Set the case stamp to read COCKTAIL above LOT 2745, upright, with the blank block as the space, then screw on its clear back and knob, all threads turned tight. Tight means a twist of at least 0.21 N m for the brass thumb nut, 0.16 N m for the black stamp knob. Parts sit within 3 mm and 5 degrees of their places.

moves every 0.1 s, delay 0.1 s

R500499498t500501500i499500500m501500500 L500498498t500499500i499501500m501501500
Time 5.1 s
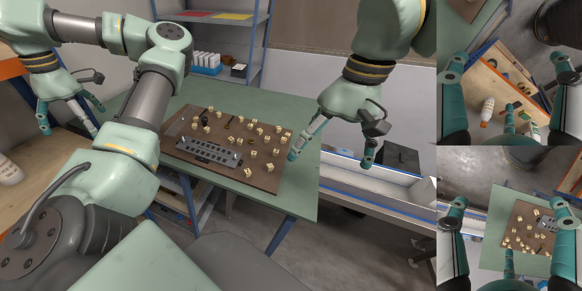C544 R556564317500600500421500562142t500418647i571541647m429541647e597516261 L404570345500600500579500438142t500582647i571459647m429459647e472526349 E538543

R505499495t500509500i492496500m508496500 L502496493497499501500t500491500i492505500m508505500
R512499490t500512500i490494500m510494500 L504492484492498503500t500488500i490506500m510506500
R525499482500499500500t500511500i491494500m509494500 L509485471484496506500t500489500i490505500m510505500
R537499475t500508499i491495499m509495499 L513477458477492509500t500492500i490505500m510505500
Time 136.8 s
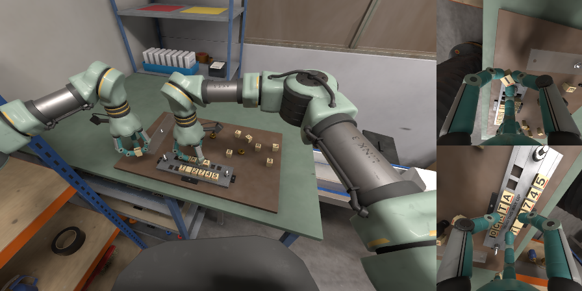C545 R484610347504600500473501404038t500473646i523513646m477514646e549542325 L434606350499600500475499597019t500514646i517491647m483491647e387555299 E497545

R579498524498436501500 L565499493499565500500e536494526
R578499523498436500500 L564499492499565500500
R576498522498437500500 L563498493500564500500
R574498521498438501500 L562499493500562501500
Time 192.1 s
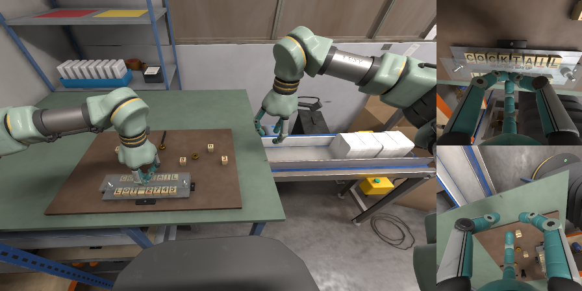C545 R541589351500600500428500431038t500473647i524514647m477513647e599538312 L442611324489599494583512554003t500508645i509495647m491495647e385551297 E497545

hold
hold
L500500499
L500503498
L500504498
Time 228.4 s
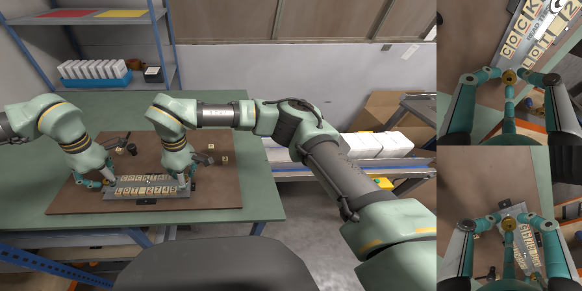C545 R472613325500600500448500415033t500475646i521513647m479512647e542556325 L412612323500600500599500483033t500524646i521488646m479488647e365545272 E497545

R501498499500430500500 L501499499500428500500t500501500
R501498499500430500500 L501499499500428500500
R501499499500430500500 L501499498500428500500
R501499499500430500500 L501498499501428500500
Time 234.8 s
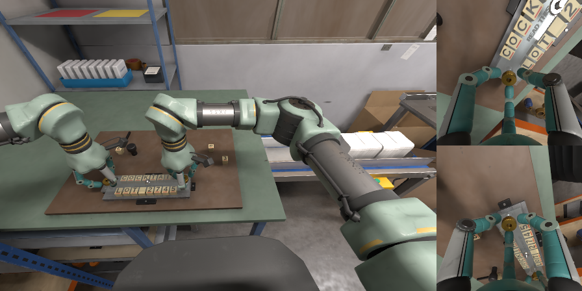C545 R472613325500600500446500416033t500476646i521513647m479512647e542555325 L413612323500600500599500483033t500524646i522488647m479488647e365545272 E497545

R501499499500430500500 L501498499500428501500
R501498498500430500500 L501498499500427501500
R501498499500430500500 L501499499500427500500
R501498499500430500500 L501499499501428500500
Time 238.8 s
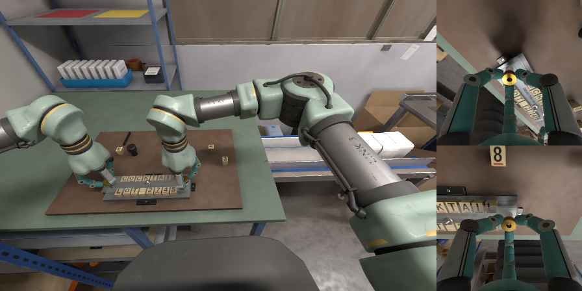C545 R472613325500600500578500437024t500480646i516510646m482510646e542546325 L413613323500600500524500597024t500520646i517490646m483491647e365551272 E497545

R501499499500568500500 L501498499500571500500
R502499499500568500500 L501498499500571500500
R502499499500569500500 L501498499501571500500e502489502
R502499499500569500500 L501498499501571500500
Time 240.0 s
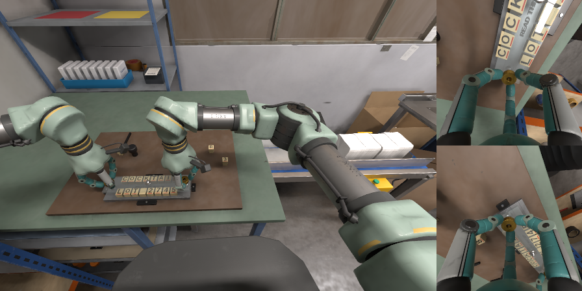C545 R472614325500600500412500453024t500480646i516511646m483511647e542561325 L413614323500600500576500435024t500520646i517489647m482493646e365544272 E497545

R502498499
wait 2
Rt500505498i494497497m508493496 Lt500494498i493504497m507504497
Rt500512495i485492492m517488491 Lt500487494i484509491m516510491
Rt500520490i475486484m526483482 Lt500479489i474514484m525515483
R502499499501502500500t500523487i472484480m530482478 L501498499500501500500t500476486i471516480m528517479
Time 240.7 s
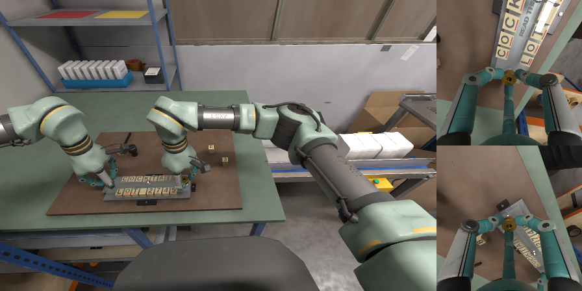C545 R472614325500600500412500453021t500482646i515511646m483509646e542561324 L413614323500600500576500435022t500519646i518492646m485490646e365544272 E497545

R502498499501507500500 L502498499500507500500t500476487
R502498499500514500500t500522488i473484481 L502498499500514500500i471514480m527517480
R501498499500523500500 L502498500500523501500
R501498499500529500500 L501498499500529501500
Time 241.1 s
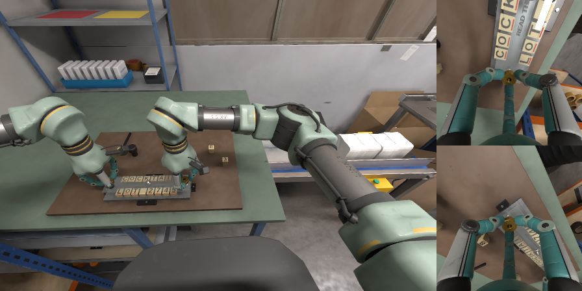C545 R472614325500600500405500470021t500482646i516509646m484510646e542562324 L413614323500600500563500422021t500518646i515490645m483492646e366544272 E497545

R501498498500533500500 L501498499500533500500i474517481
R501498498500534500500m527480479 L501498499500534500500
R501498498500534500500 L501498499500533500500i476519482m531513480
R501498498500532500500i470488480m526478479 L501497499501531500500
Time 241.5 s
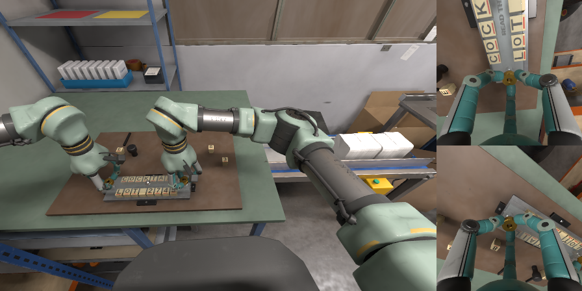C545 R472614325500600500400500504021t500482646i517507646m486512646e541566324 L413614323500600500532500405021t500518646i514489645m482494646e366542272 E497545

R502498498500527500500 L501497499501527500500i477520482m532511480
R501498499500521500500i468490480m524477479 L501498499500521500500
R501498499500514500500i467491480m522476480 L501498499500514500500i478522482m533510479
hold
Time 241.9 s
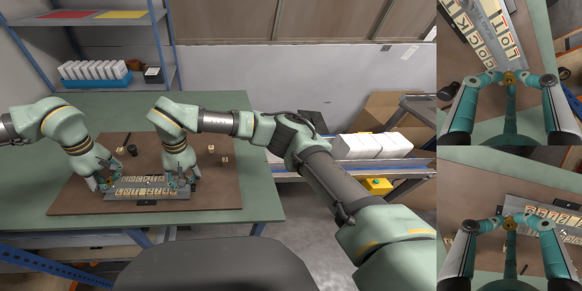C545 R472614325500600499405501531021t500482646i519506646m488512645e541568323 L413614323500600500505500400021t500518646i513488645m482495646e366541273 E497545

Ri466493480m521474480 Li479524482m533509479
hold
Li480525481m534508479
Ri465494479m521473479
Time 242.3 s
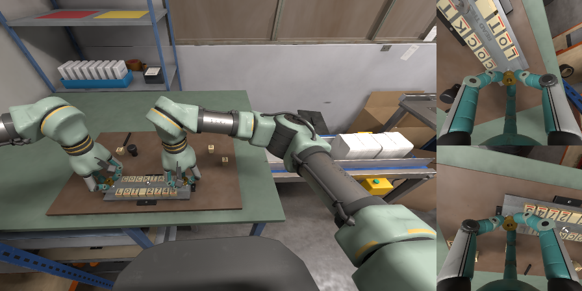C545 R472614325500600499405501532021t500482646i519506646m488512645e541568323 L413614323500600500504500400021t500518646i513488645m482495646e366541273 E497545

hold
Lt499477487i480526481m534507479
Rt501522488i464495479m521472479
hold
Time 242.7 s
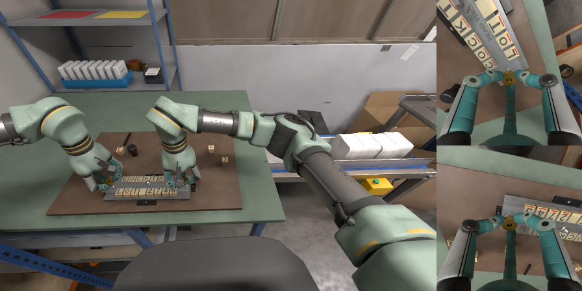C545 R472614325500600499405501532021t500482646i518507646m487511646e541568323 L413614323500600500504500400021t500518646i514489645m483494646e366541273 E497545

hold
Rt501522488i464496479m520472479 L501498498500502500500t499477487i480526481m535507479
L501498498500504500500
L501498498500505500500
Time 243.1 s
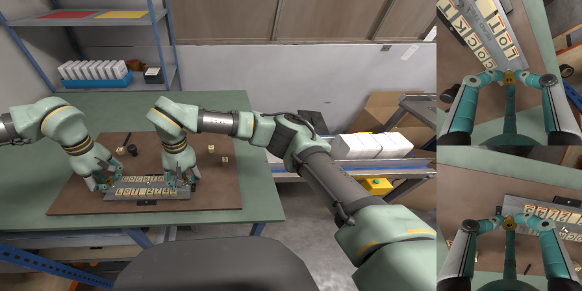C545 R472614325500600499405501532021t500482646i518508646m486510646e541568323 L413614323500600500503500400021t500518646i515489645m483493646e366541272 E497545

L501498498500505500500
L501498498500504500500t499477487i480527481m535506479
hold
hold
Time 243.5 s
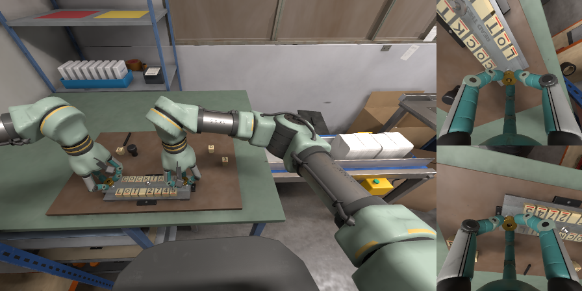C545 R472614325500600499405501531021t500482646i517508646m486510646e541568323 L413614323500600500500500400021t500518645i516490646m483492646e366541272 E497545

Rt501522488i464496479m521472479
hold
Rt501522488 Lt499480489i482526483m532504481
Rt501522488 L502498499500504500500t499485493i488522489m526500488
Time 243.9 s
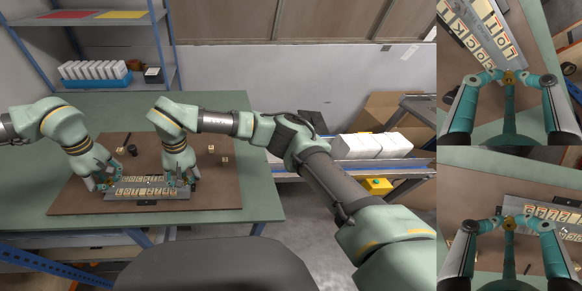C545 R472614325500600499405501531021t500482646i517509646m485509646e541568323 L413614323500600500499500400021t500518646i517491646m484491646e366541272 E497545

Rt501522488 L502498499500508500500t499489495i490517492m521500491
Rt501522488 L502498498500510500500t499491496i492512494m516502493
Rt501522488 L502498499500510500500t499496498i492501497m511503496
Rt501523488i467492479 L502498500500506500500t499500500i498495501m504502499
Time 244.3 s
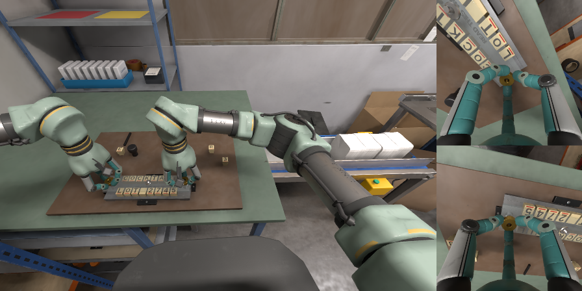C545 R472614326501600500405501532017t500482646i495516637m487494641e541568324 L412614323500600500491500400021t500515645i519502644m484487647e366541272 E497545

Rt501525486i497485497m520494488 L503498500500500500500t500503501i502495502m500502500
R498498499501500501500t500522488i505487502m521504491 L502498500500487500500t500504500i503495501m500500499
Ri504488501 L501499500500473500500t500504500i504494501m500499499
Rt500522487i498488496m523502489 L501499499500455500500t500503500m500499499
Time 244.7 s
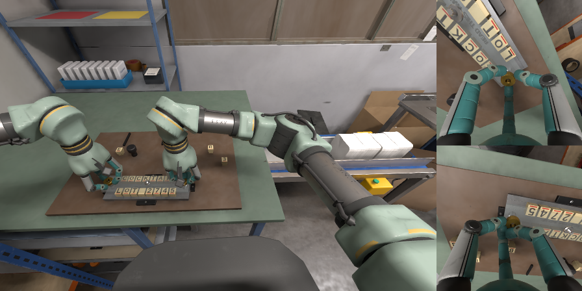C545 R472614325500600500406501533008t500486646i491504634m492490639e541568324 L412614323500600500508500400028t500520645i522496646m480487647e365541273 E497545

Rt500525486i495487495m525500488 L500499499500440500500
Rt500526486i494487495m526500487 L500499498500431500500m500500499
Ri493487494 L500499499501428500500
Rt500527484i493487492m527499484 L500499499501427500500t500502501i500497500m499500500
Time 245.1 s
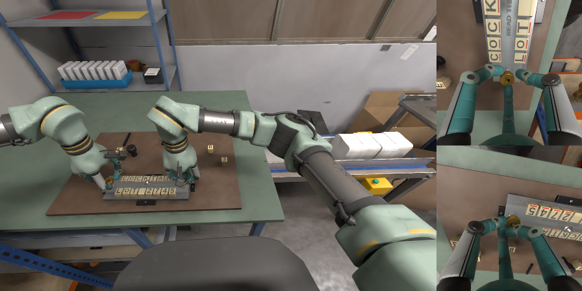C545 R472614325501600500406501533008t500488647i490504636m493490641e540568324 L412614324500600500577501437030t500521645i523494646m481487646e364544273 E497545

Ri492486491 L500499499501426500500i499495500e500506501
L500499499500426500500t500502501
Rm527499482 L499500499500426500500m499501500
L499500499500426499500i498498500
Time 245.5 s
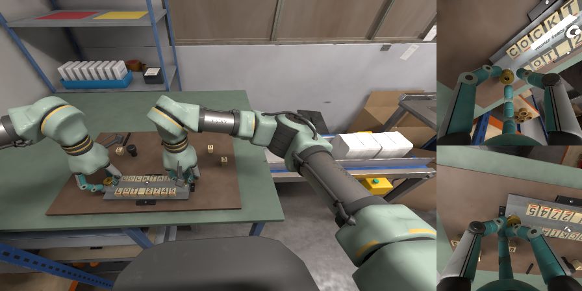C545 R472614325501600500406501533008t500488647i490503636m492489642e540567324 L412614323499600500598501519033t500523646i523489646m479487647e364547273 E497545

L499499499500426499500m499500500
L499499499501426500500
L500499499500426500500
L500499499500426500500t500501500
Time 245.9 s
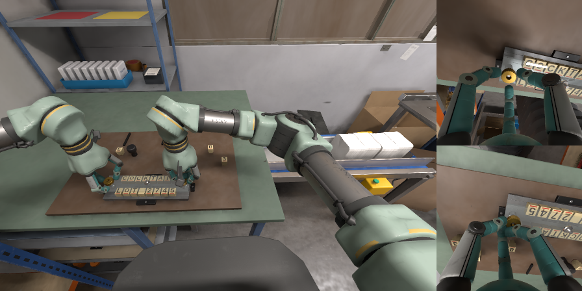C545 R472614325501600500406501533009t500488647i490503636m491489642e540567324 L412614323500600500547500588033t500524647i522488646m479487647e364551272 E497545

L500499500500426500500
Rt500503498i516500509m504514503 L499499499500426500500
Rt500513493i506495503m515508496 L499500499500426500500
Rt500522487i496489495m525502487 L500500499500426500500
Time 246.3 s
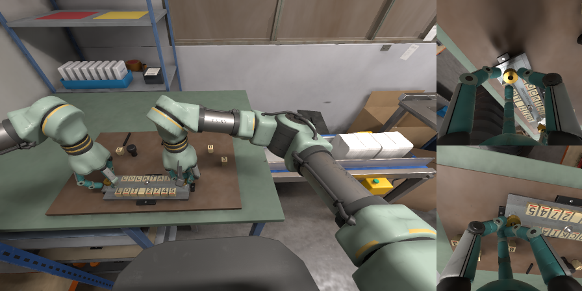C545 R472614326500600500406500533009t500486648i491502637m490489643e540567324 L412614323500600500472500596034t500525647i522488646m479487647e364554272 E497545

Rt500528483i490487490m531498481 L500499499500426500500
Rm530499481 L500499499500426500500
Rt500527483 L500499499500428500500i497501500m503503500e501508501
L500499499500437500500i496502500m504503500
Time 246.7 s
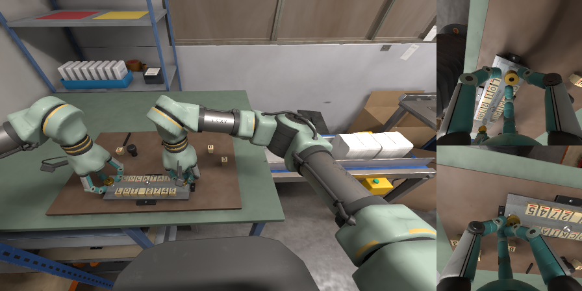C545 R472614325501600500406501533009t500487647i490502637m491489642e540567324 L412614323500600500408500540033t500525647i521488646m479488647e364558272 E497545

R496501499 L500499500500450500500i496502500m504503500
Ri491487489 L500499499500469500500i496502500m505503500
Li496502500m500501499
Li496502500m499501499
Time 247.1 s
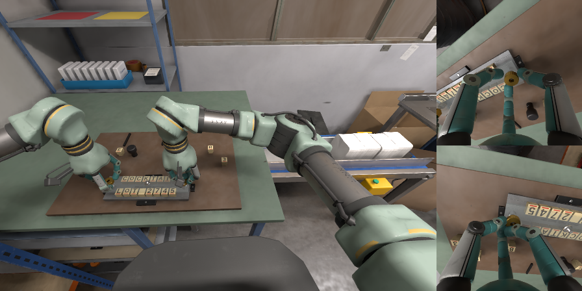C545 R472614325501600500406501533009t500487647i490502637m491489642e540568324 L412614323500600500400500495027t500525646i516491646m482488647e364560272 E497545

L499500499500499500500i496502500
Li496502500
Li496502500
Lt500498500i497502499m503503499
Lt500497499i496502497m504504498
L499499500500503500500t500497499
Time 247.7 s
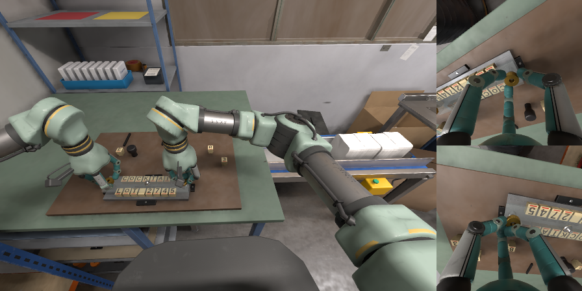C545 R472614325501600500406500533009t500487647i490502637m491488642e540568324 L412614323500600500400500495024t500523646i513493646m481488646e364560272 E497545

L499499500500514500500
L499499499500529500500
L499499499501548500500
L499498499501561500500m504501499
